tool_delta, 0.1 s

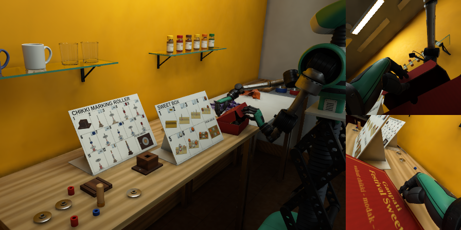R 323 595 1781, -15 93 -33, -97 -20 -14, 0, tips 13 59 117, 23 52 126, 3 45 124, -13 47 122, -28 49 109. L 458 540 1692, -80 -1 61, -1 100 -1, 15, tips 15 -28 126, 23 -54 126, 2 -62 127, -15 -61 125, -27 -51 109. Base. Camera 660, 1 32 95, 100 -3 0

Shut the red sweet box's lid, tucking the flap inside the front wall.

R505497503501501499500t505511493i496482492m502494497r500500500l500500500 L497505498482500498487t501493498i500502499m501507498r501506498l500499500 B500500500
